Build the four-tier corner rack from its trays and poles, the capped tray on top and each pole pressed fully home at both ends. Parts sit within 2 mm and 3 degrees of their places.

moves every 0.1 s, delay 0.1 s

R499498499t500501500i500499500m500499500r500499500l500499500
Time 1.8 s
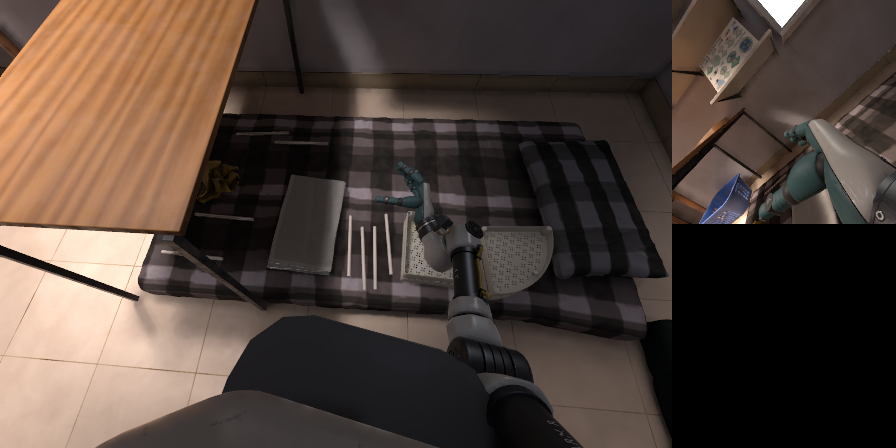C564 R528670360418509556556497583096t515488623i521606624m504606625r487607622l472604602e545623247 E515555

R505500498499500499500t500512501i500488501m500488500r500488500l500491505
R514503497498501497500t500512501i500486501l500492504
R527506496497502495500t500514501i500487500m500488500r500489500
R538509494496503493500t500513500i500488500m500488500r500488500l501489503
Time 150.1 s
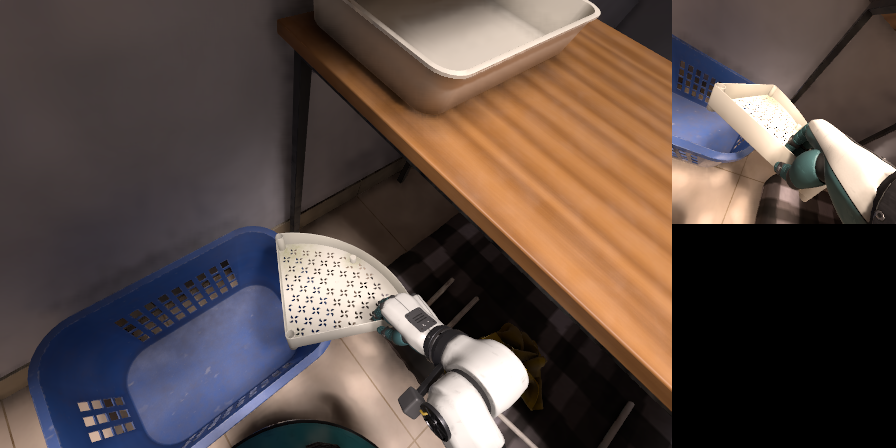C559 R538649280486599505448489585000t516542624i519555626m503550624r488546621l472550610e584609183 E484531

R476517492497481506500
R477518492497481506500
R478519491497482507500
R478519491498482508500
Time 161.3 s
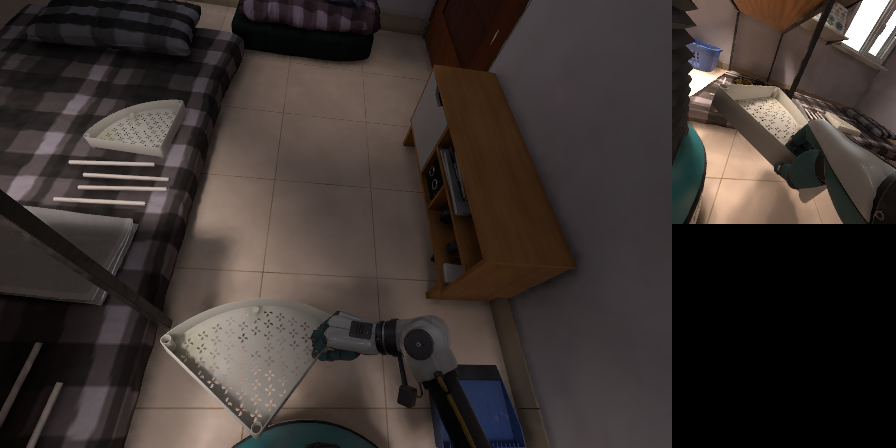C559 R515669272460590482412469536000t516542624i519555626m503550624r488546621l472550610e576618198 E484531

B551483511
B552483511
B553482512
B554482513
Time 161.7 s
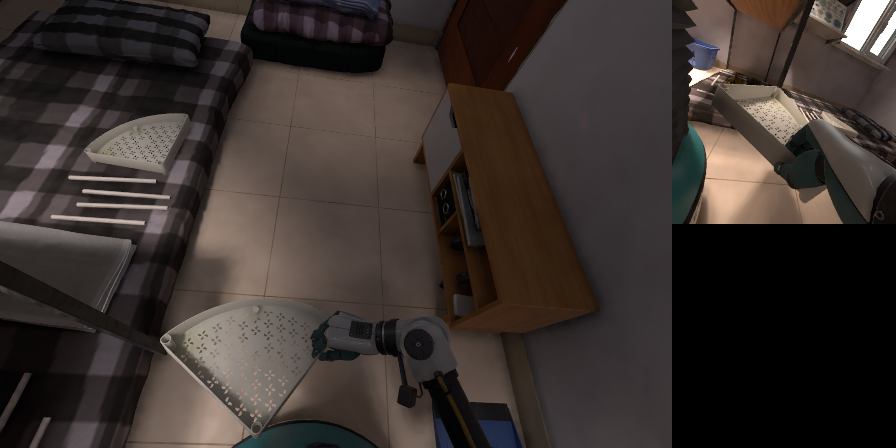C559 R515669272460590482412469536000t516542624i519555626m503550624r488546621l472550610e576618198 E484531

B555482513
B556481513
B557481512
B557481513
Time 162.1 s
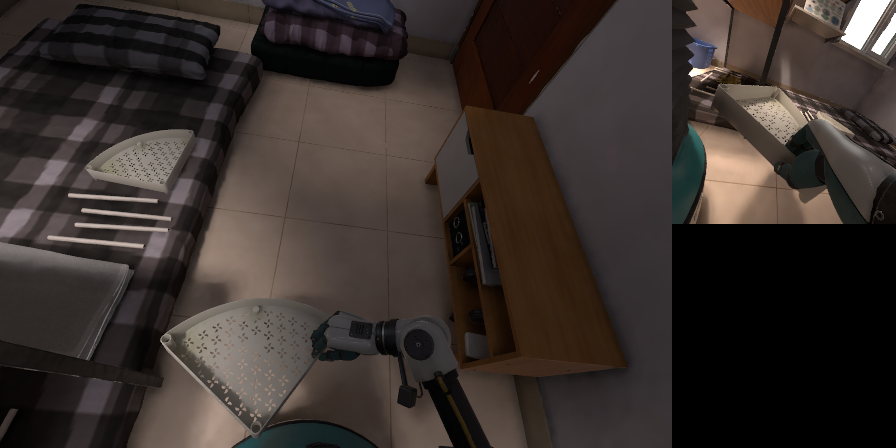C559 R515669272460590482412469536000t516542624i519555626m503550624r488546621l472550610e576618198 E484531

B557481513
B558480513
B558480513
B557481513
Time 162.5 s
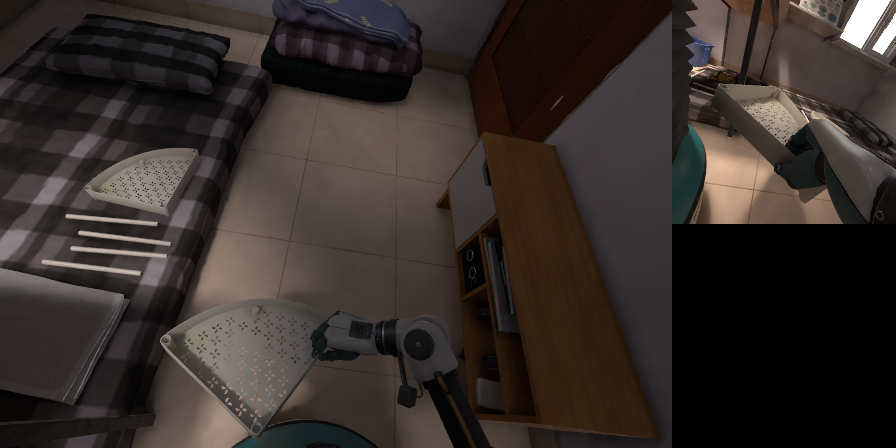C559 R515669271460590482412469536000t516542624i519555626m503550624r488546621l472550610e576618198 E484531

B557481513
B557481513
B557481513
B555482512
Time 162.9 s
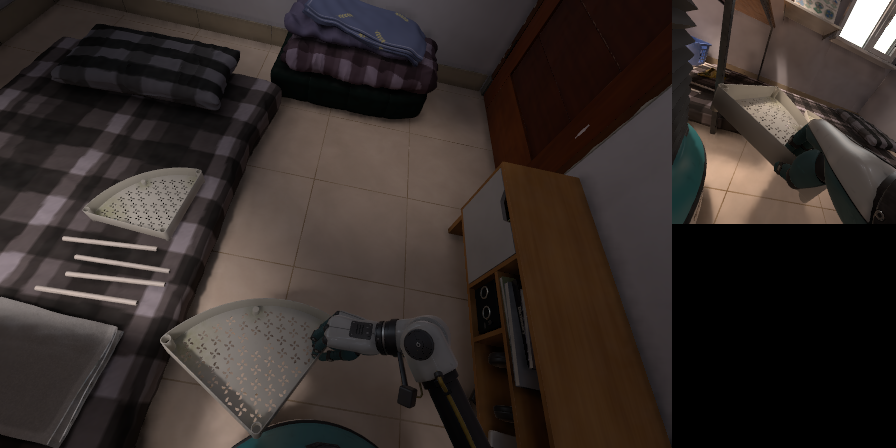C559 R515669271460590482412469536000t516542624i519555626m503550624r488546621l472550610e576618198 E484531

B554482512
B552482512
B551483512
B550483511
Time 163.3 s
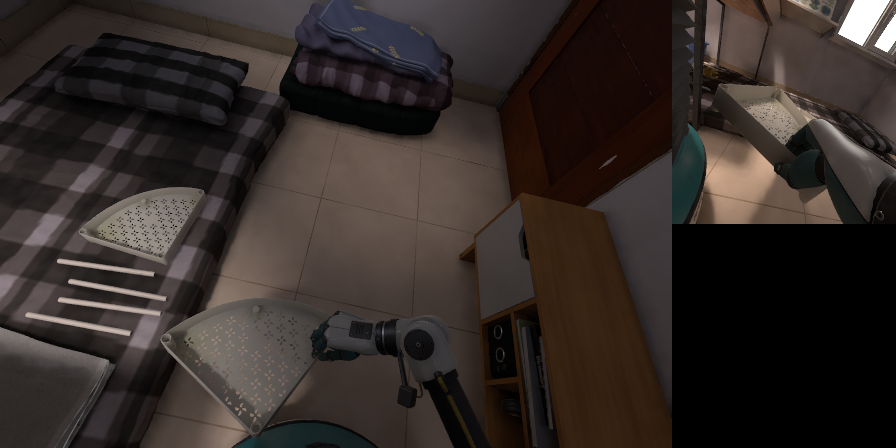C559 R515668271460590482412469536000t516542624i519555626m503550624r488546621l472550610e576618198 E484531

B548484511
B546484510
B544485510
B542486509
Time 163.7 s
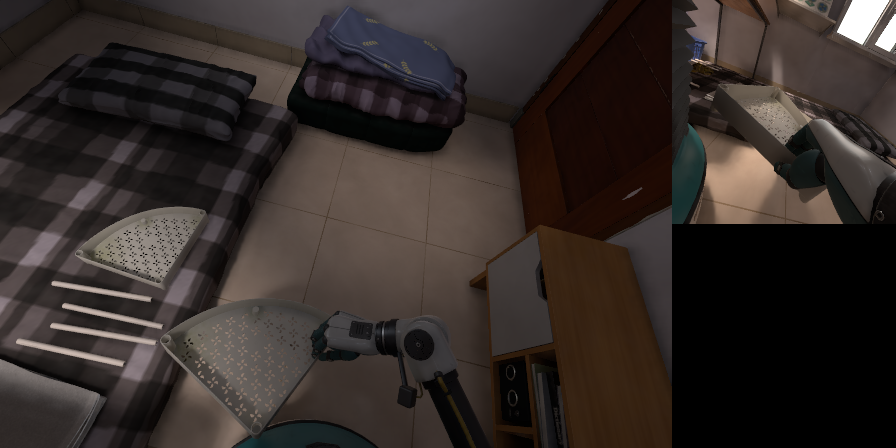C559 R515669271460590482412469536000t516542624i519555626m503550624r488546621l472550610e576618198 E484531

B540487509
B537488509
B534488508
B532489507
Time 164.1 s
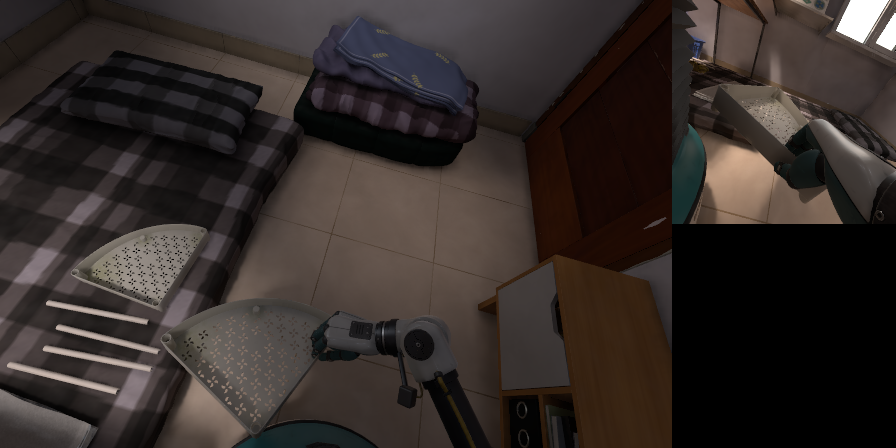C559 R515668271460590482412469536000t516542624i519555626m503550624r488546621l472550610e576618198 E484531

B530490506
B526491506
B523492506
B520493505
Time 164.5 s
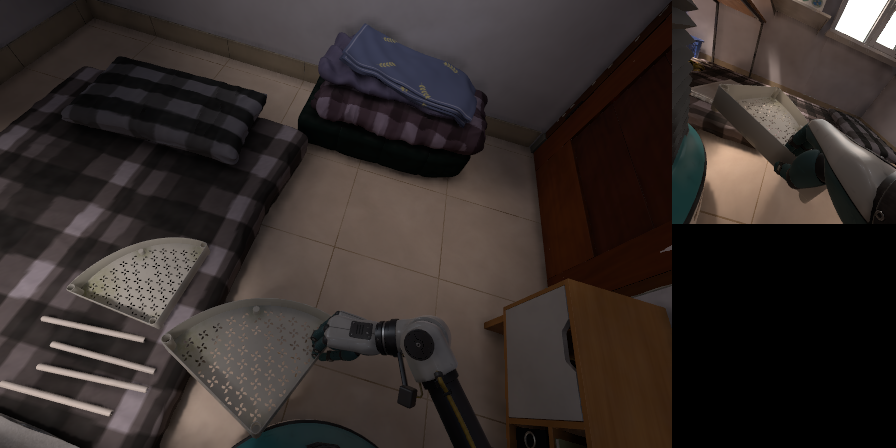C559 R515668271460590482412469536000t516542624i519555626m503550624r488546621l472550610e576618198 E484531

B517494504
B514495503
B511496502
B508497502
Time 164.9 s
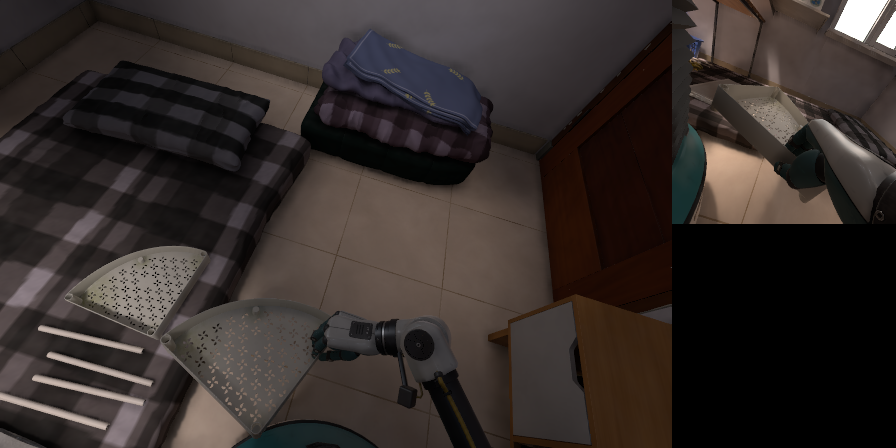C559 R515668271460590482412469536000t516542624i519555626m503550624r488546621l472550610e576618198 E484531

B505498501
B502499501
B503496506
B507490514
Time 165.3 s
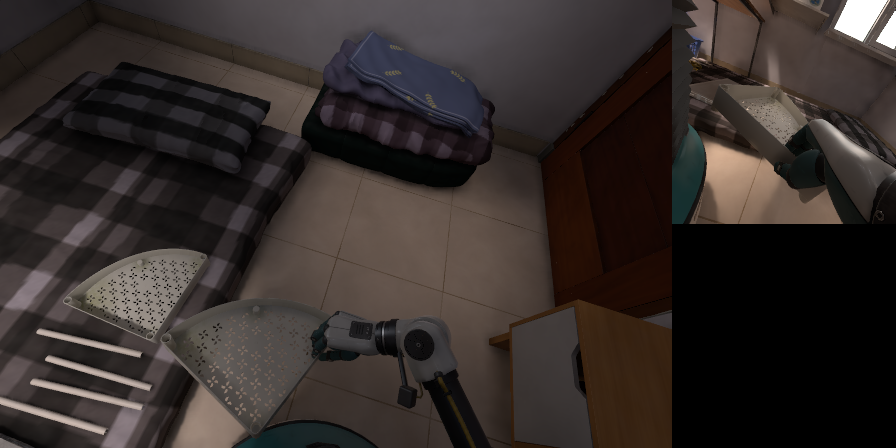C559 R515668272460590482412469536000t516542624i519555626m503550624r488546621l472550610e576618198 E484531

B513483524
B518476532
B522470541
B527464548
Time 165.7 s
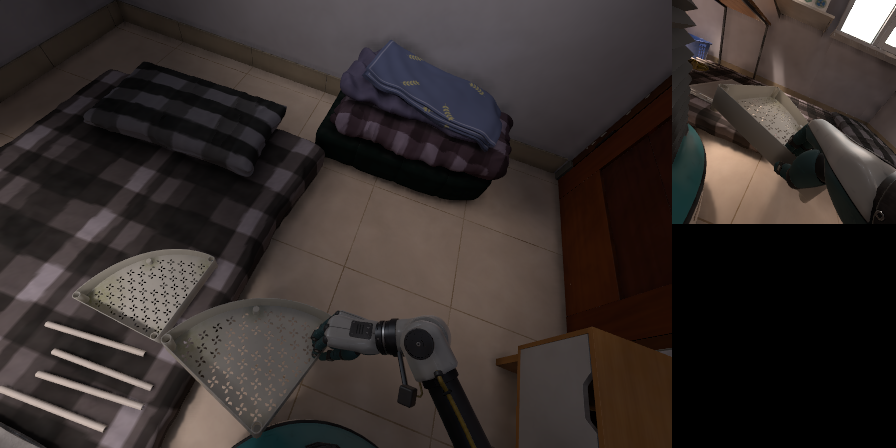C559 R515669272460590482412469536000t516542624i519555626m503550624r488546621l472550610e576618199 E484531

B531460555
B535456562
B538452568
B540449572
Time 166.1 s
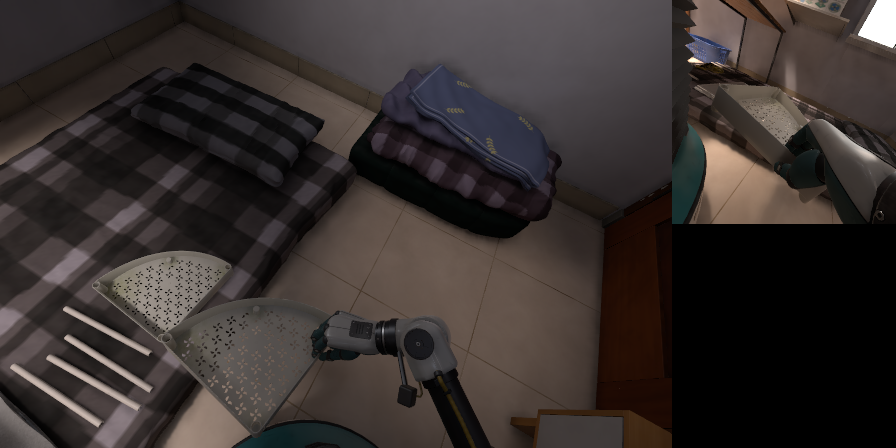C559 R515669272460590482412469536000t516542624i519555626m503550624r488546621l472550610e576618199 E484531

B543446577
B545444580
B546443581
B547442582
